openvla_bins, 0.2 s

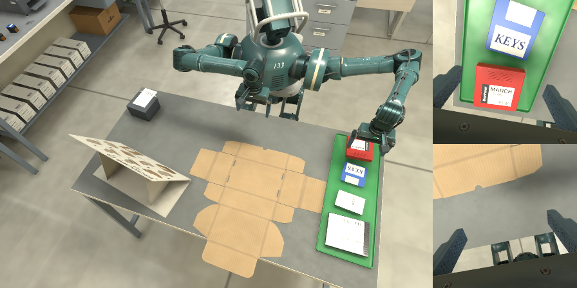R 147 -135 1102, 9 55 83, -93 -26 28, 110. L 576 18 1053, 9 55 83, -93 -26 28, 110. Base. Camera 1059, -9 -55 -83

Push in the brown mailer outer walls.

128 128 128 128 128 128 255 128 128 128 128 128 128 255 132 134 128
